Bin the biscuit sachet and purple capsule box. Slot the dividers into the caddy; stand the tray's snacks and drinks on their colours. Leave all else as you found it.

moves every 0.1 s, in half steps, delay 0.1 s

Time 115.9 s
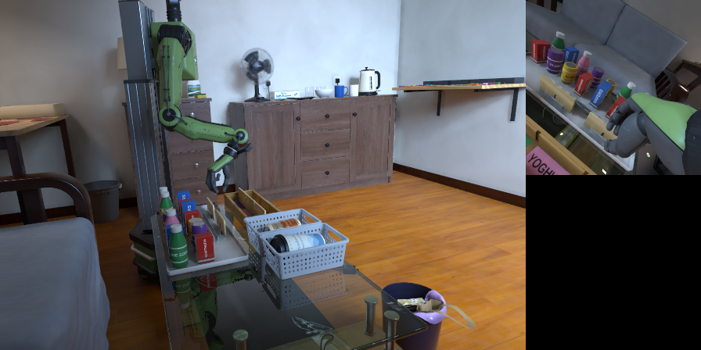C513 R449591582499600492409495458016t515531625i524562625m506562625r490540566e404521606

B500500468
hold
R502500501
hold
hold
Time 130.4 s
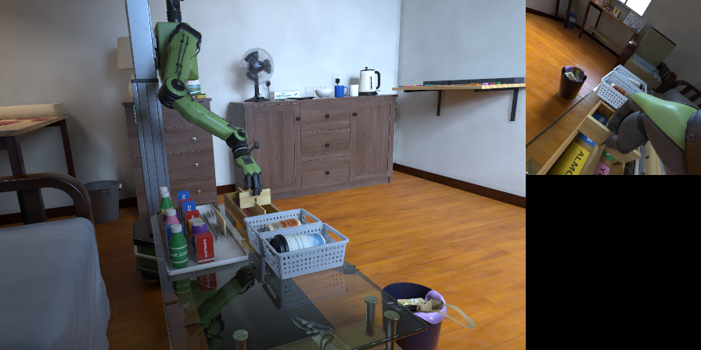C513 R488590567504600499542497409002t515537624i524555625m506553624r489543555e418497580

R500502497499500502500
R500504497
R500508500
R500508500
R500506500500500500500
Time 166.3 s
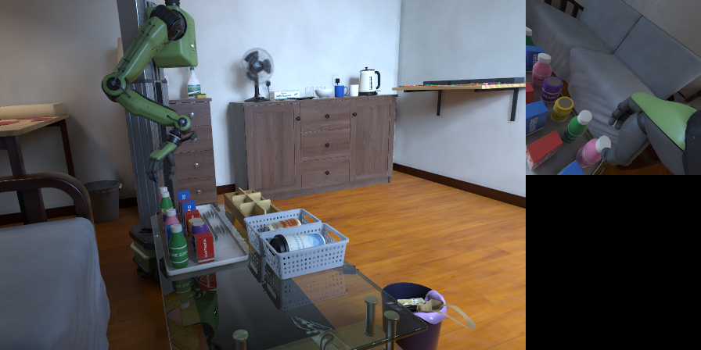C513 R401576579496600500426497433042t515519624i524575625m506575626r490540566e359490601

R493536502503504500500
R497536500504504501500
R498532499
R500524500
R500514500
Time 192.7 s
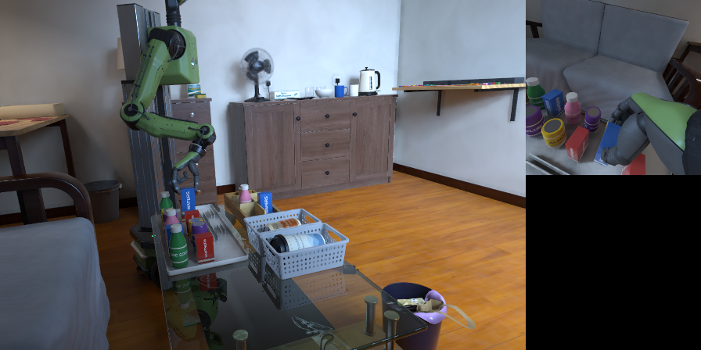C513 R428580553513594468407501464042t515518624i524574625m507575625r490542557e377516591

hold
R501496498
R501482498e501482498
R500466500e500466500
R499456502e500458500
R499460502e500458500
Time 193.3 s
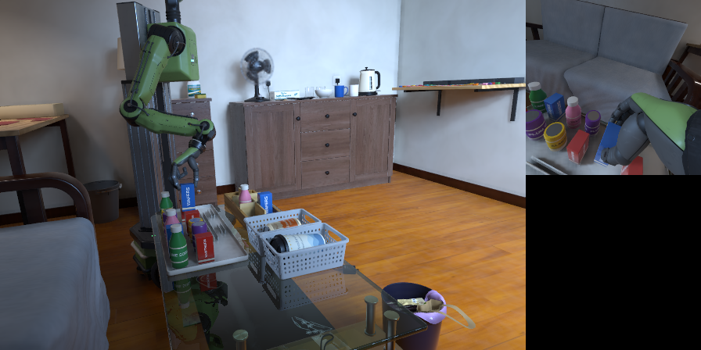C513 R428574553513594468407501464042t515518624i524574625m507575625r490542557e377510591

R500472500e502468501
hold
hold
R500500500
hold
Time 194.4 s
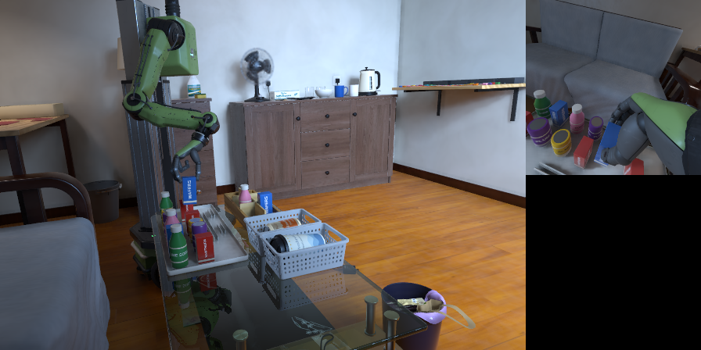C513 R434568547509594467405498469042t515518624i524574625m507575625r490542556e388508589

R566466434501516506500
R561464433502518504500
R555464438502518501500
R539470454503514500500
R524478470503508500500
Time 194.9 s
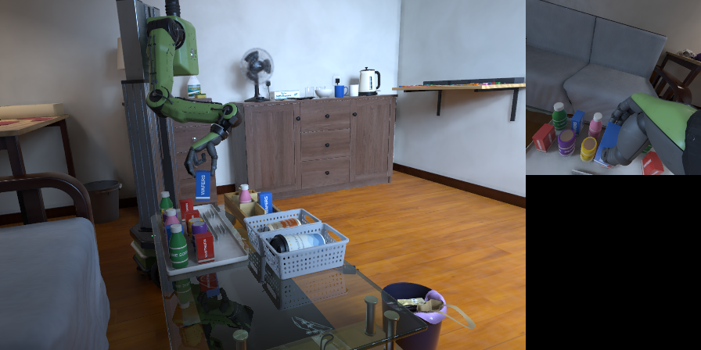C513 R450559530501595468401496484042t515518624i524574625m507575625r490542556e412503582

R511490485t502512498r500501499
R502496497
hold
hold
hold
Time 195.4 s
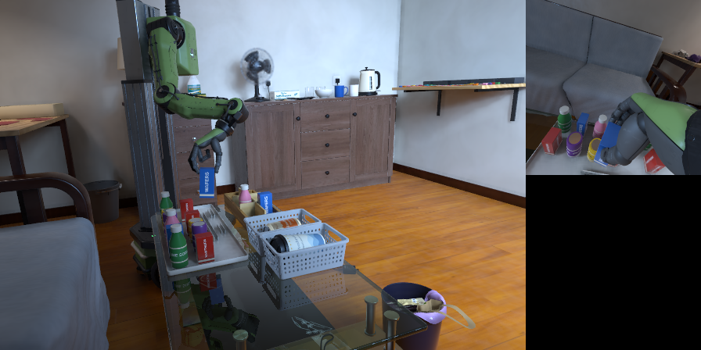C513 R452557528500595469401496486042t516518624i524574625m507575625r490543556e414502581

R500500500500502500500 B500500509
B500500525
R503498502500500500500 B500500543
B500500556
B500500564
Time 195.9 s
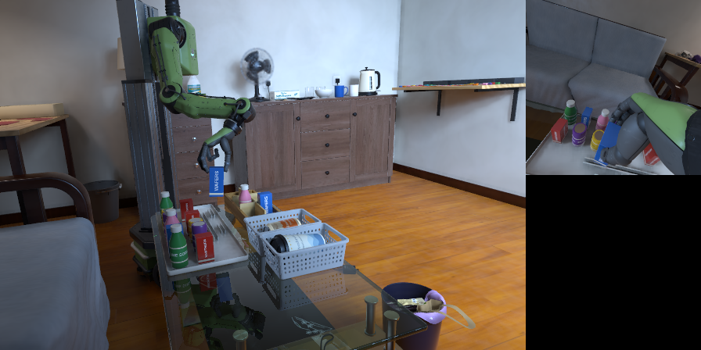C513 R462558532502595469402496480042t516518624i524574625m507575625r490543556e421502583

B500500566
B500500563
B500500556
B500500543
B500500527
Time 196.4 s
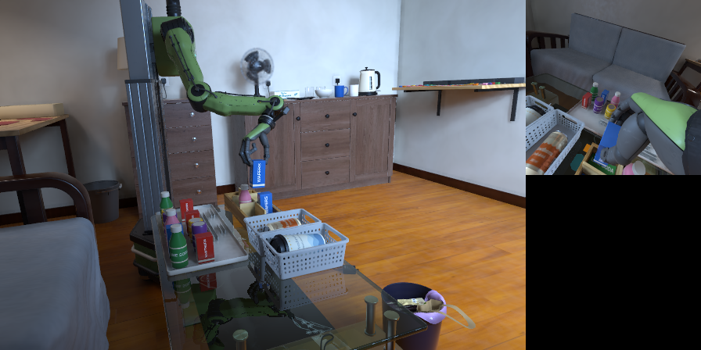C513 R497557555510595470410496456042t516518624i524574625m507574625r490543556e445502594

B500500510
R500500497
hold
hold
hold
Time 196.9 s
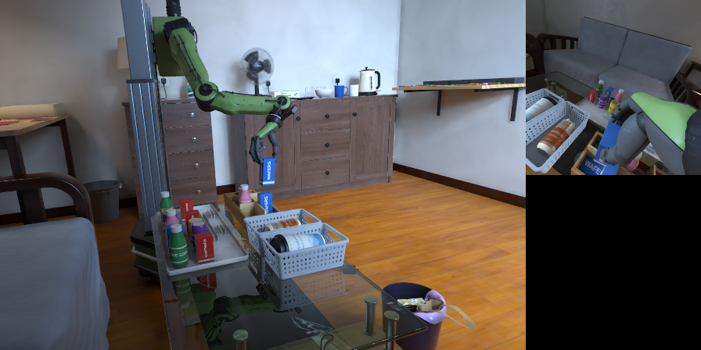C513 R500557558511595471412496453042t516518624i524574625m507574625r490543556e447502595

hold
R500506500
R500518500e500518500
R500534500t500511498e500536500
R500542500e500544500
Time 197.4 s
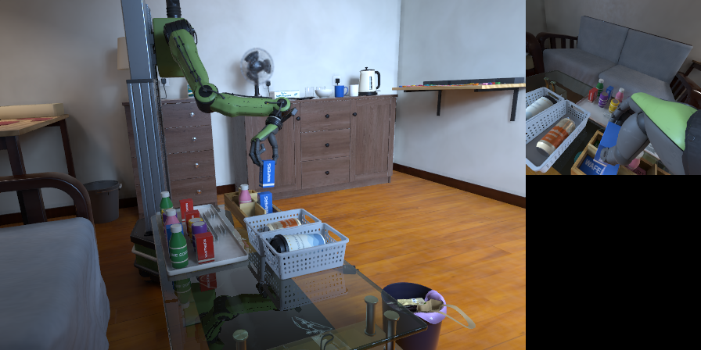C513 R500560558511595471412496453042t516518624i524574625m507574625r490543556e447503595

R500536500e500540500
R502524501e500528500
hold
hold
hold
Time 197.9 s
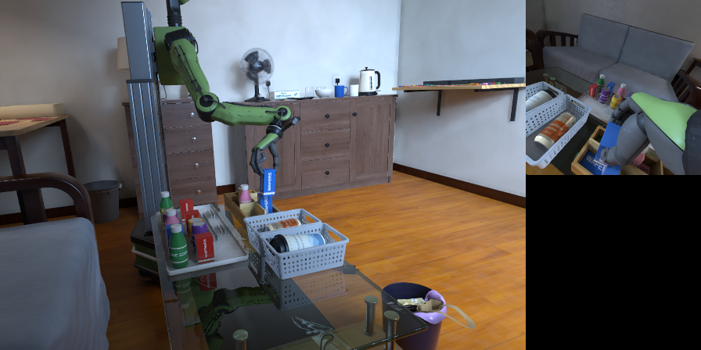C513 R501567558511595471412496453042t515518624i524574625m507574625r490543556e447512595

hold
R499504502498504499500
R499508502497510498500
R498514503496514495500
R499524504498516493500
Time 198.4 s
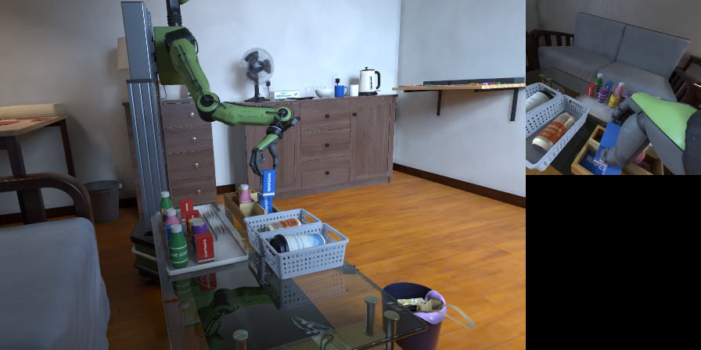C513 R500568558511594469409497458042t515518624i524574625m507574625r490543556e447512596

R497542500499512494500
R497556498504504495500
R496562495505500496500
R496560495505500496500
R496554495505500496500
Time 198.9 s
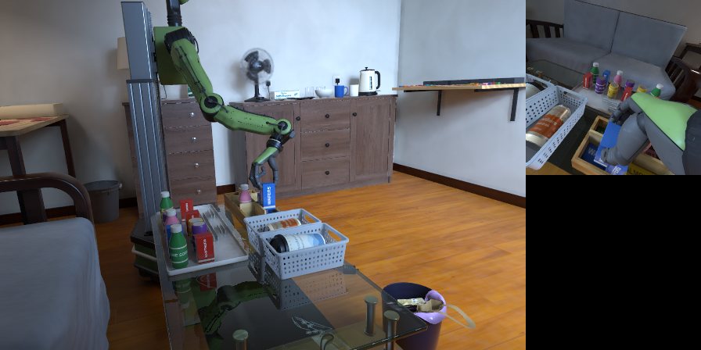C513 R499584557514595470407502464042t515518624i524574625m507574625r490543556e451513601

R497546498504500495500
R498534499504500495500
R498520499
R500508500
hold
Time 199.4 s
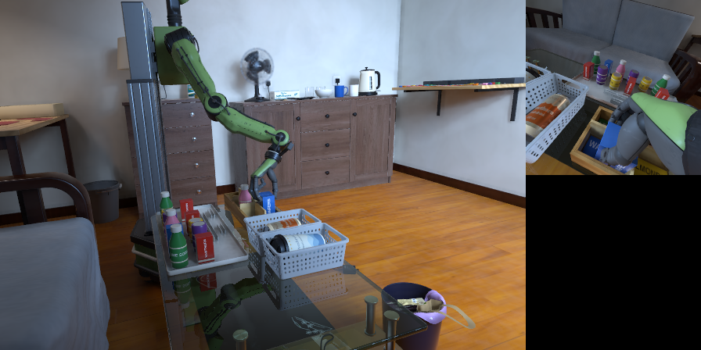C513 R499591557516595473407506464042t515518624i524574625m507574625r490543556e454512603

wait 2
R500504500t500506499i500498499m500497499
Rt500501500i500500501m500499500
R500502500t500499500i500502500m500502500
R500496500t500498500i500503500m500503500
R500486500499502502500t500497500i500504500m500504500
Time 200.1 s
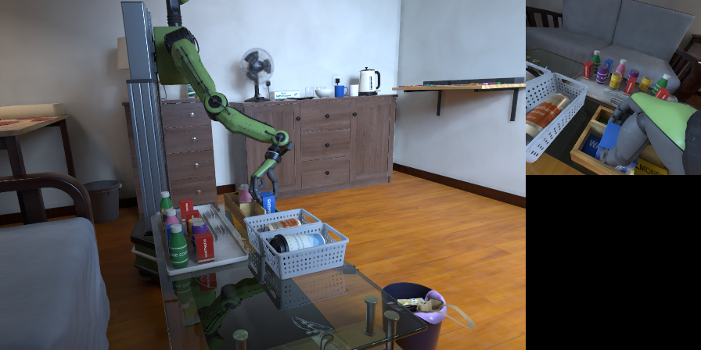C513 R499591557516595473407506464046t515515624i524576625m507576625r490543556e454512603

R500472500498502503500t500497500
R504454498495498504500i500502500m500502500
R506440495495492504500t500499500i500501500m500502500r500498504
R512448487499484504500r500497506
R521464478505474506500t500501500m499501500r500498508
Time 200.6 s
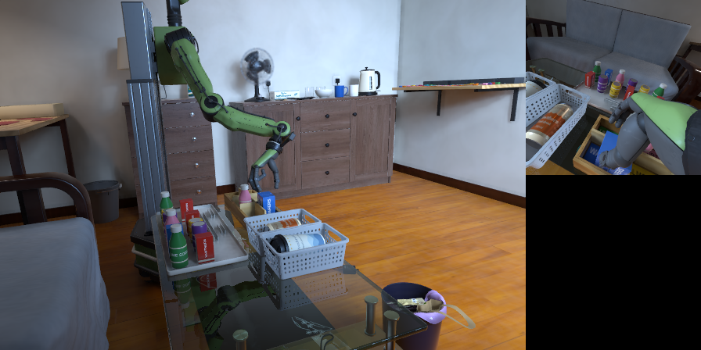C513 R500580556514595471409501459052t515513624i524579626m507580625r490541559e450512599

R527476473508468506500
R530482472510466507500r500500504
R530482472510466507500
R530484475509466509500
R530484475509466509500r500500501
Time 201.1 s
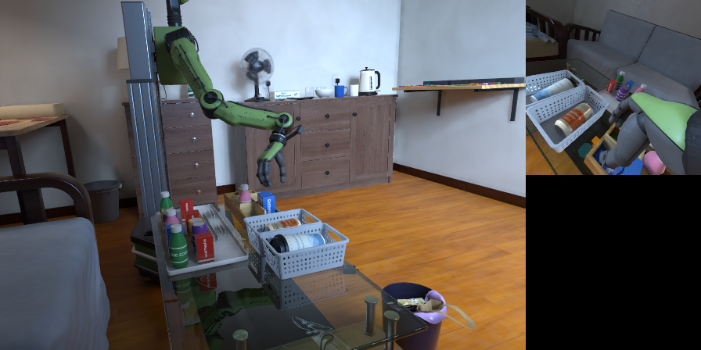C513 R508574549515598484426500433052t515513624i524580626m506580625r490540565e452508595

R529484477507466508500
R528482478507464508500
R528482478506464509500
R528484478506466509500
R527484480504466508500
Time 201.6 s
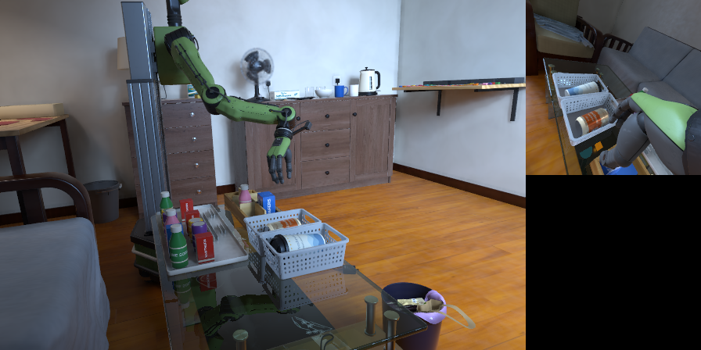C513 R516570543509599495452500412052t515513624i524580626m506580625r490540566e455504592

R529482481503464510500
R527482483503464510500
R527484483503466510500
R526486484501466508500
R528484486501464508500
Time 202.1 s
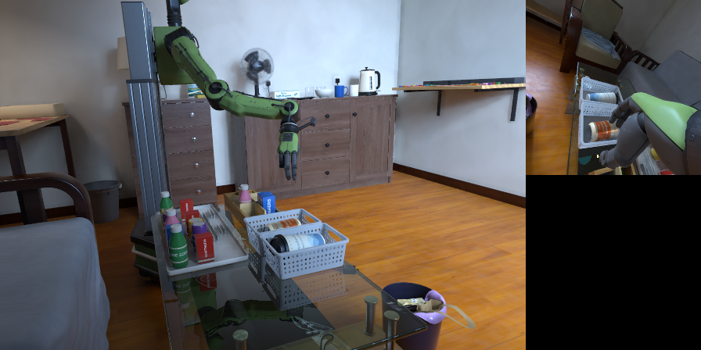C513 R523566538501600500484500401052t515513624i524580626m506580625r490540566e459500591

R527482487500464510500
R527482487499466509500
R527484487499466509500
R525484489497466510500
R524484490497466510500
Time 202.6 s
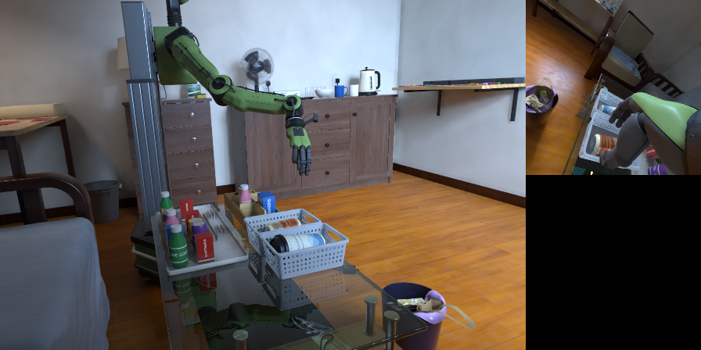C513 R530561534492600498517500401052t515513624i524580626m506580625r490540566e463496590

R524486490496466509500
R523486492497470508500
R518490496498478506500
R511492498498484503500
R506496499
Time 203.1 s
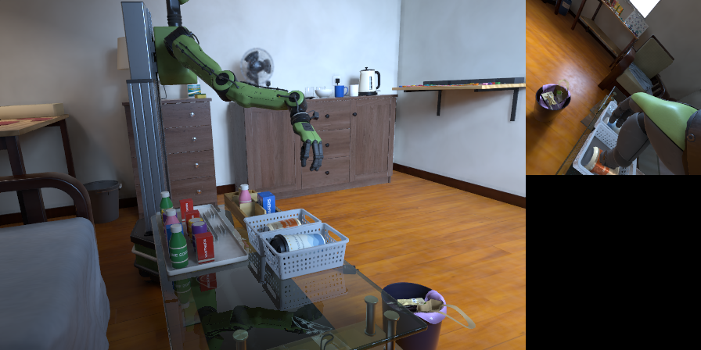C513 R535558532486599494540499408052t515513624i524580626m506580625r490540566e466493590

hold
R500500500500500500500
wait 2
B500500493
B500500480
R498500499 B500500465
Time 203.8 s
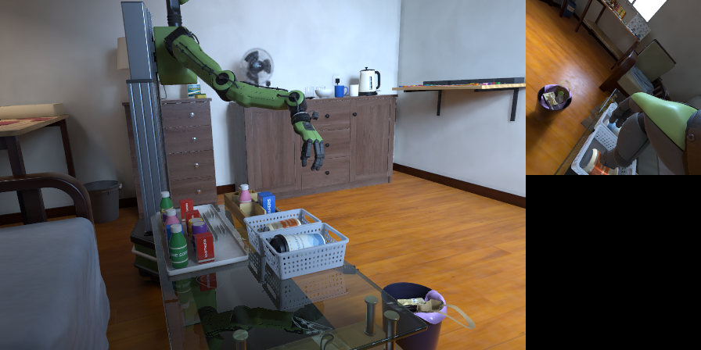C513 R533558530486599493541499409052t515513624i524580626m506580625r490540566e464493589

R497500498 B500500452
B500500442
R498500499 B500500435
B500500429
R498498499 B500500427
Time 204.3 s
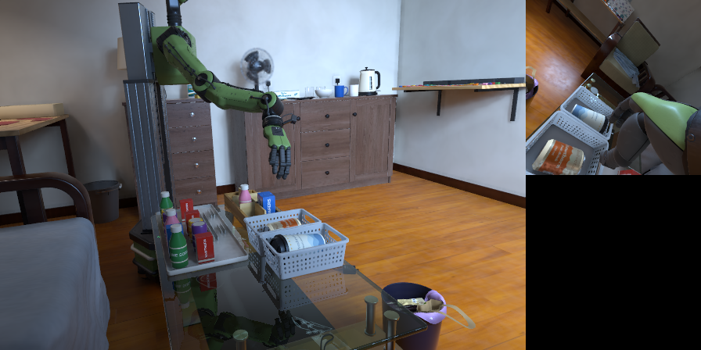C513 R504558507485599495523499403052t515513624i524580626m506580625r490540566e448493577

B500500428
B500500432
B500500438
B500500447
R502500501 B500500458
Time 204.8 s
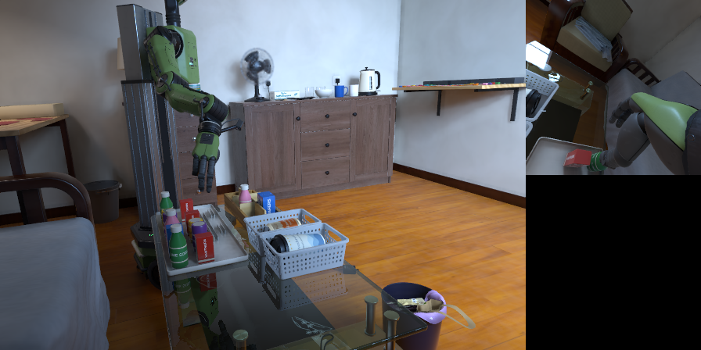C513 R455558483484599499497499400052t515513624i524580626m506580625r490540566e419493566

B500500471
R503498502 B500500486
R505498504
hold
hold
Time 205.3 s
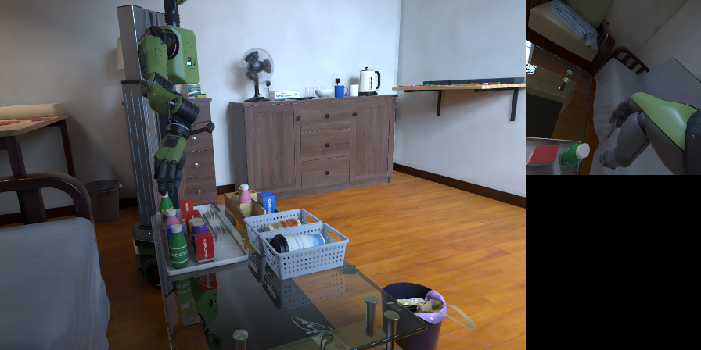C513 R437558478485599501488499401052t515513624i524580626m506580625r490540566e409493564

hold
R500500500
R500504500
R502518501e500518500
R502534501e500536500
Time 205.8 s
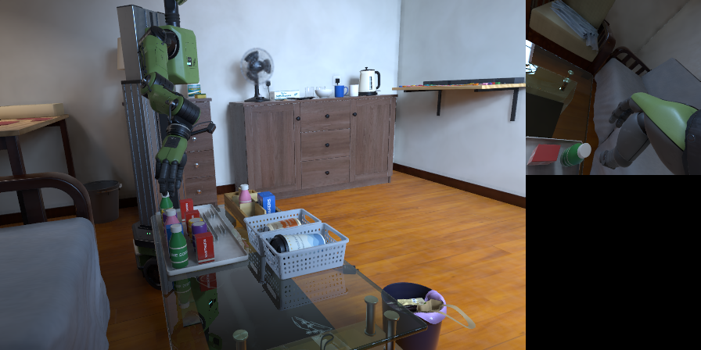C513 R437560479485599501488499401052t515513624i524580626m506580625r490540566e409494564

R500548500e502544501
R501554498e504542501
R501550498e504542501
R503544500e500544500
R500542500e497544500
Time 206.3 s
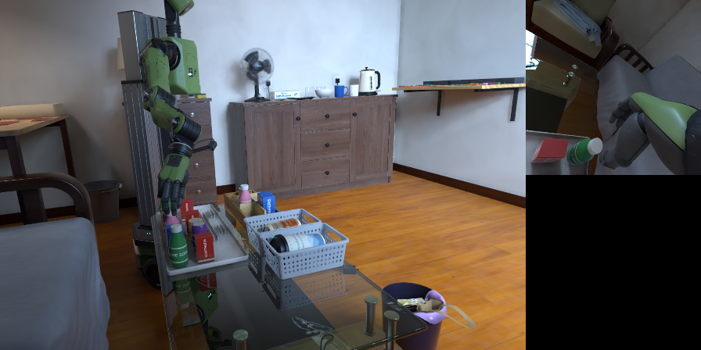C513 R437573478485599501488499401052t515513624i524580626m506580625r490540566e409507564

R500536500e496544499
R501520498e496530499
hold
hold
hold
